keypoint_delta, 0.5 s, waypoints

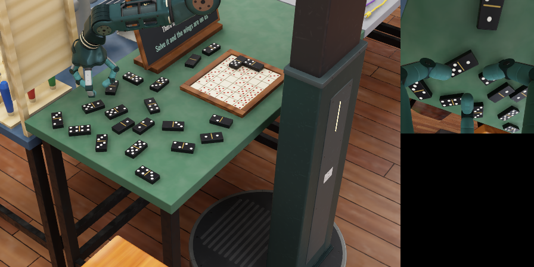R -302 1110 1520, 5 99 -9, 86 -9 -50, 46, tips 0 -31 137, 27 16 137, -27 15 137. Base. Camera 1168, 0 64 77, 100 0 0

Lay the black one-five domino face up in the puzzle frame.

R503551496495500503503499498t500500500i500500500m500500500 B500500500
